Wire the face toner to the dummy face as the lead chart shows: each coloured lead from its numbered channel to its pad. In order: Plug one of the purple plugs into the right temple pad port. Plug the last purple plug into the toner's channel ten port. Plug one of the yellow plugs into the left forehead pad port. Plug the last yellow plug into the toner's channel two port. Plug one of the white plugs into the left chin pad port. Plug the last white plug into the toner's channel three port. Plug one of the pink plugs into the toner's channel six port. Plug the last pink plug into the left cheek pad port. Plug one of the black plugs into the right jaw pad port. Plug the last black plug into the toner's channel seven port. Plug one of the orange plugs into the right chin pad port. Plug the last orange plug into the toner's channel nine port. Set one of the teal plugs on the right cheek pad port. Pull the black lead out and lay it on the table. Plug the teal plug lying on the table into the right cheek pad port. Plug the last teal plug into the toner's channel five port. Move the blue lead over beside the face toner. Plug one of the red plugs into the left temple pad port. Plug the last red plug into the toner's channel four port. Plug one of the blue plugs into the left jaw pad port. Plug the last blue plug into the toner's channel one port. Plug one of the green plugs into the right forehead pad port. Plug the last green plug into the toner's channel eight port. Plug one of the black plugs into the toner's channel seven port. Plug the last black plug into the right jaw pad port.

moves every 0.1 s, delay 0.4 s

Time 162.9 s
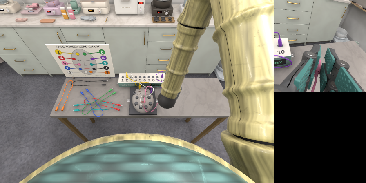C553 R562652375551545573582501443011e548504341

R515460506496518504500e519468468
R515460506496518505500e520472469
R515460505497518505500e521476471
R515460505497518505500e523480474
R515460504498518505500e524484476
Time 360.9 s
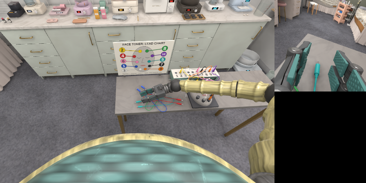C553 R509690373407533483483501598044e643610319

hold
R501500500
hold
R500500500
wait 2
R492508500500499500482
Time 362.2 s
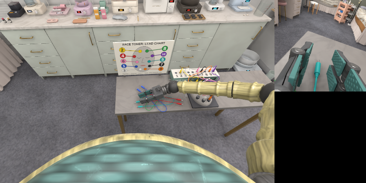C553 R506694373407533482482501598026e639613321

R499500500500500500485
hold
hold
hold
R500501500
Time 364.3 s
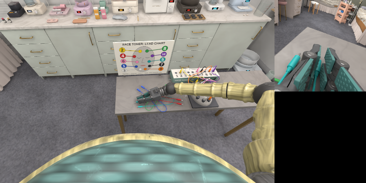C553 R504698374407533482481500598011e638615323

R512449507501498491500e510449502
R510451507502498489500e508454500
R509454507503498487500e506458499
R509455507503498486500e502453502
R508457507503498486500e498447503
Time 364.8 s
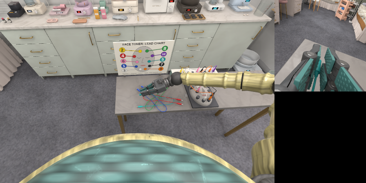C553 R510675376410539483481500598011e645598321

R507456507503497485500e492443505
R507455506503497484500e489441504
R507453506504498484500e489441500
R508449506504498483500e485439499
R508449506504497482500e482439498
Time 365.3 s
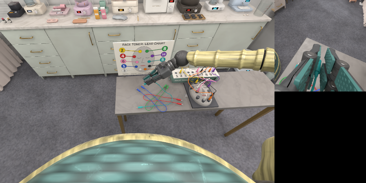C553 R516648380424563483478500598011e647567321

R506448506505497481500e478440497
R505447505505497481500e476442495
R506447505505498482500e475445493
R507446505505498482500e473447492
R507447505505497481500e472449491
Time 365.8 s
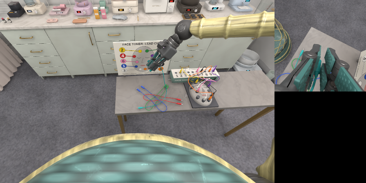C553 R521620383448584486474500597011e639535320

R506447505505497481500e470452490
R506447505506498481500e469455488
R507446505506498481500e469457487
R508446505506497482500e469460486
R508446505505498483500e471464486
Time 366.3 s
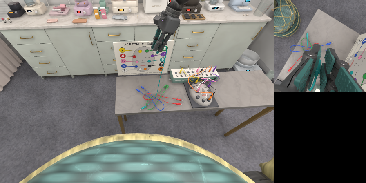C553 R525592386478597493470500596011e626507314

R508447505504498486500e475470486
R508448506503498489500e480475486
R508454505502499492500e486482489
R506460504502500495500e491487491
R503470503
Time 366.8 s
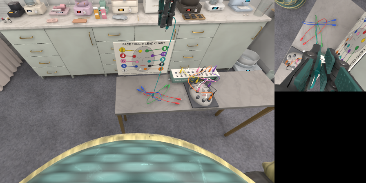C553 R529565388507600502468500595011e614491308

R501478501
R500489500
hold
R500500500
hold
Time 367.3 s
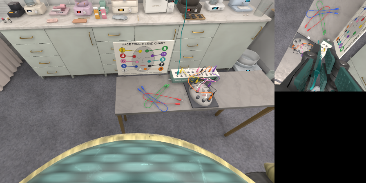C553 R533543390516599506467500594011e607481302

hold
hold
hold
hold
hold
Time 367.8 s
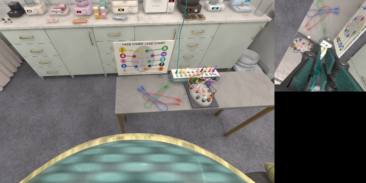C553 R533542390516598506467500594011e607480301

hold
hold
hold
hold
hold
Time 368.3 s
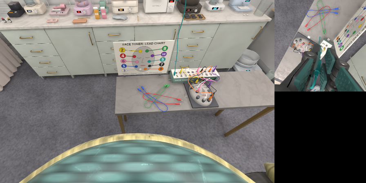C553 R533542390516598506467500594011e607481301

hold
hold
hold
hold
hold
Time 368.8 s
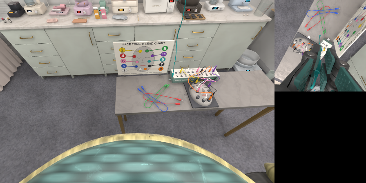C553 R533542390516598506467500594011e607481301

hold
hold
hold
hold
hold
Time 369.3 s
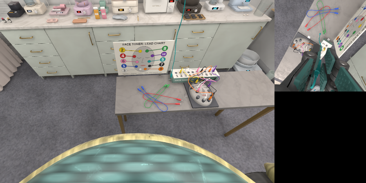C553 R533542390516598506467500594011e607481301

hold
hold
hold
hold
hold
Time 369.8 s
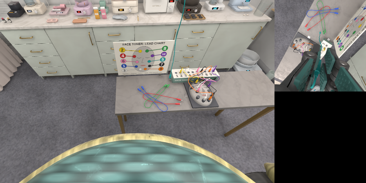C553 R533542390516598506467500594011e607481301

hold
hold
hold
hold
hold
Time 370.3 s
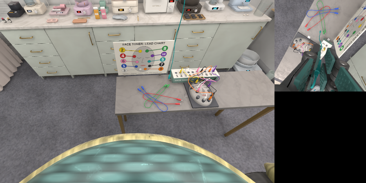C553 R533542390516598506467500594011e607481301

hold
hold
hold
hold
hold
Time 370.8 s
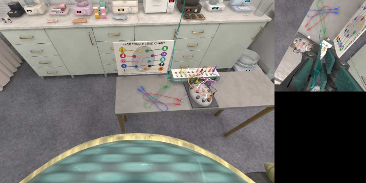C553 R533542390516598506467500594011e607481301

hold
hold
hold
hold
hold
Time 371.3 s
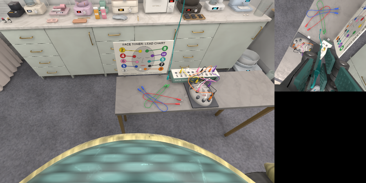C553 R533542390516598506467500594011e607481301

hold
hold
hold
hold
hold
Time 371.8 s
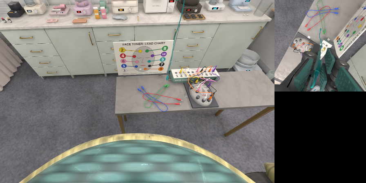C553 R533542390516598506467500594011e607481301

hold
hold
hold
R493511505
R486523510500501500500e489506516
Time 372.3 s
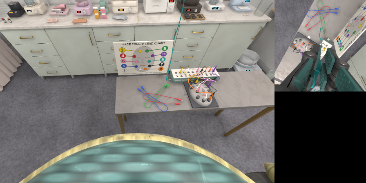C553 R533542390516598506467500594011e607481301

R479534516500503499500e483509523
R476540519500504499500e478509525
R476543519500506500500e475510526
R477544518501509500500e473511526
R482546518501512499500e474512525
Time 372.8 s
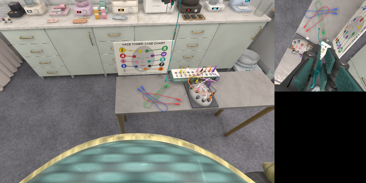C553 R529549393517598505468500595011e605482305

R489549517501513498500e478513523
R505548511501514498500e491513517
R522544504501514499500e505511509
R536536498501514499500e517508501
R544531494501515499500e522507497
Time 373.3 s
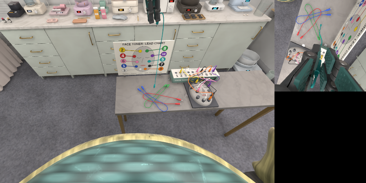C553 R518573404520598502484501599011e591487320

R546529494500515498500e523506495
R546528496500515498500e522507495
R546527496500515498500e521508496
R546527496499514498500e521509496
R548526496499514498500e521509497
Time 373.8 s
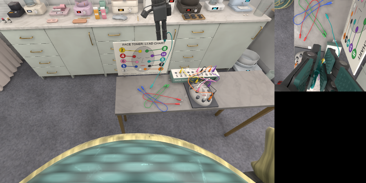C553 R536596404522597496514500599011e596494323

R547526496499515498500e521510497
R546526496500515498500e520511497
R546526496500514497500e519512497
R546526495499514498500e519512497
R546526494499514498500e519513497
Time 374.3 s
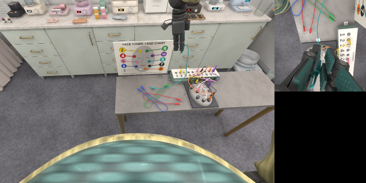C553 R560610402523597489538501592011e606498321

R547526494499514498500e519514497
R546526494499514498500e519514497
R545526494499513498500e519515497
R545526493499513498500e519516497
R545527492499512499500e519516496
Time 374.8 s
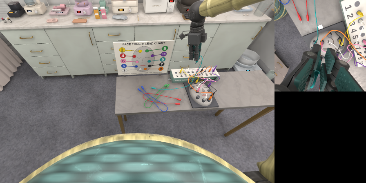C553 R588626398522596481564501577011e620506319

R545528491499510499500e519517496
R543529491500508499500e518518496
R540531491500506499500e517519497
R529533494500504499500e511520502
R516534497500502499500e505519507
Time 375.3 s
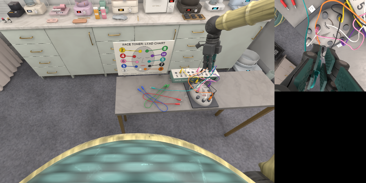C553 R613642394518595474580501559011e631516317

R507530497e501515508
R502521499e500511507
R499511499
hold
hold
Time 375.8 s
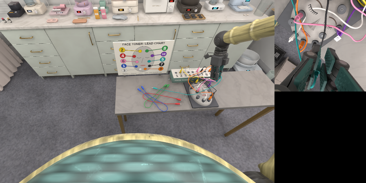C553 R627660391517594471584501554011e636526318

R498498501
R498499501
R495502500
R492507499
R493516499
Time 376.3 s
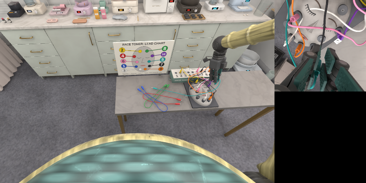C553 R627663391518594472584500554011e635528320

R496524499e498515509
R499527499e500517508
R500524500e499515508
R499517500
R499510500
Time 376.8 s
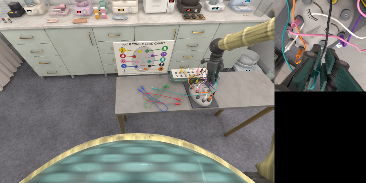C553 R625669391518594472584500554011e634531323

R500504500
R501502501
R502501501
R503500502
R504499506
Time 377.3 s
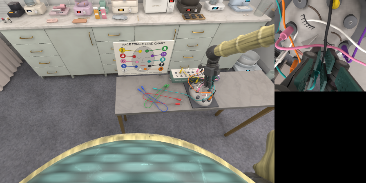C553 R625678391518594472584500554011e633536326

R504499509
R505499511
R505500510
R504500507
R501499503e502503499
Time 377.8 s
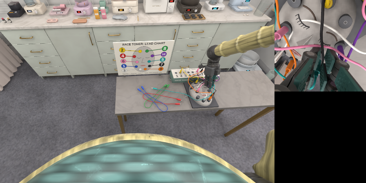C553 R627678394518594472584500554011e632538327

R498499497
R495499491
R493498489
R494498489
R496499492
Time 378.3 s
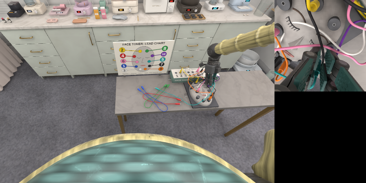C553 R628678396518594472584500554011e632539328

R498501496
R499502499
R500502499
R500504499
R499506499
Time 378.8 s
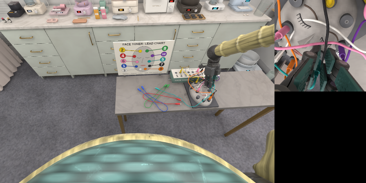C553 R626678392518594472584500554011e633537327

R498504500
hold
R499502500
hold
hold
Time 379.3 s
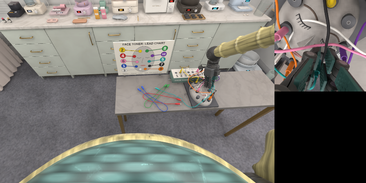C553 R626680392518594472584500554011e632538327

R499501500
R499503500e505505498
R500506500e504506499
R500509500
R499510500
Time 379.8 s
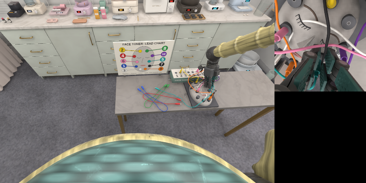C553 R626680392518594472584500554011e632538328

R499510500
hold
R501507499
R501503499
R501501498
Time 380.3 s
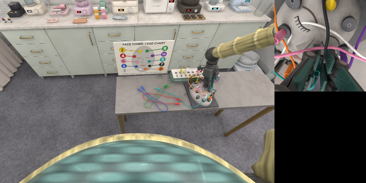C553 R626682392519594471584500554011e632540329

hold
hold
R501501499
hold
R501499499
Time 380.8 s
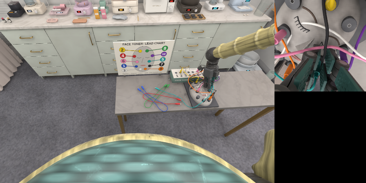C553 R626681392518594472584500554011e632539328

R501498498500500500510
R501499499500500500507
R500499500
hold
R498499501
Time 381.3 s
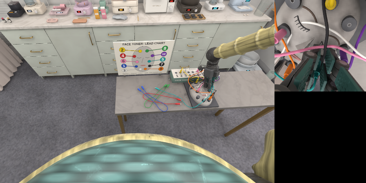C553 R626681391517594472584500554012e633539327

R498498500
R499497500500500500482
hold
hold
hold
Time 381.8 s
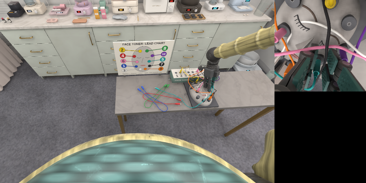C553 R626681391517594472584500554018e632539327

hold
hold
hold
hold
hold
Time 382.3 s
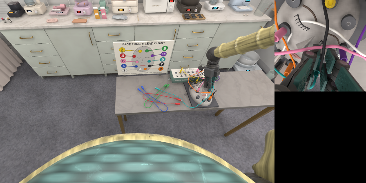C553 R626681391517594472584501554012e632538327

hold
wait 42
R498499500
R498499501
R498504501e501506502
R497509501
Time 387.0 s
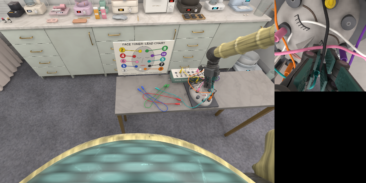C553 R626681391517594472584500554012e632538327

R497510501
R498510500
R499509500
R501508501
R500508501
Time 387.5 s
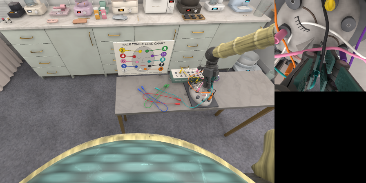C553 R626681393519594471584500554012e632540330

R498507501
R499507500
R500507498
hold
R500507499
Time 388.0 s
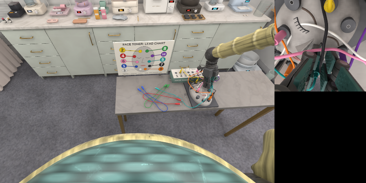C553 R626682393518594471584500554012e632540330

R499508500
R500509499
R501505498
R501502498
R501501498
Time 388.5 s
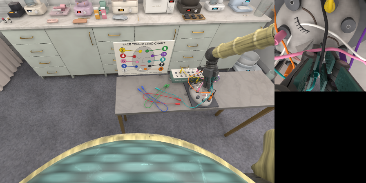C553 R626682393518594471584500554012e632540329

hold
hold
hold
R500500499
R500498499500500500510
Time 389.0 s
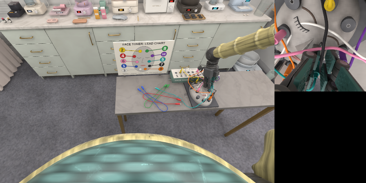C553 R626681392517594472584500554012e632539328

R500498499500500500506
hold
hold
R499499500
R499498500e502500498
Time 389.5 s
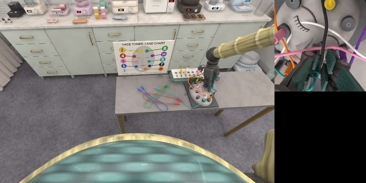C553 R626681392517594472584500554019e632539328

R499497500500500500482e502500498
R499497500e501499499
Re500499500
hold
hold
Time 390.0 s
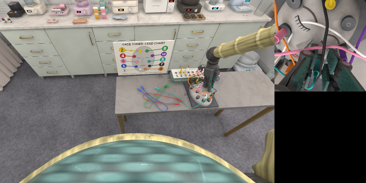C553 R626681392517594472584501554015e633539327

hold
hold
hold
R499498499
hold
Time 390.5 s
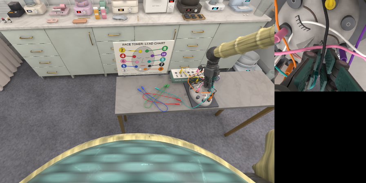C553 R626680392517594472584501554011e633539327

hold
R498498500
R498497501
R497498502
R497503502
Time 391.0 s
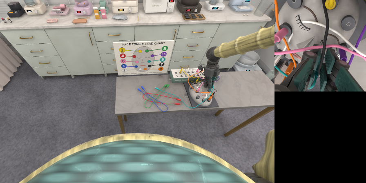C553 R626680392517595472584500554011e633538327

R497509502
R497510501
R497509500
R499509501
R501509501
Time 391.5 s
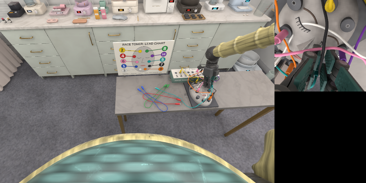C553 R625680393518594472584500554011e632539328

R502508500
R502508498
R501508497e506503496
R499508497e505504497
R500508498e504504498
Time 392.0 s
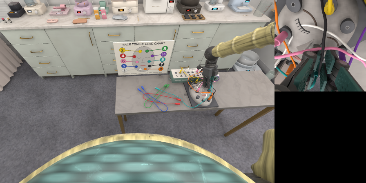C553 R625681393518594471584500554011e631540330

R500508499501501501500e503504499
R501510499e503505500
R501511498e503506500
R501508498e504502497
R501504497e505500496
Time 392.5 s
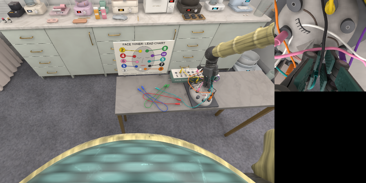C553 R625680393518594471584500554011e632539329

R501503497
hold
hold
R501501498
R501498498
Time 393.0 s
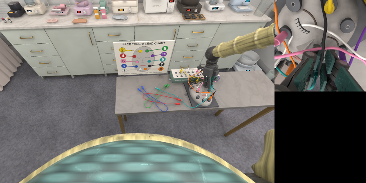C553 R625681392518594472585500553011e632539328

R501493498
R500488499
R499484500
R498482500e503492494
R498475501e504488491
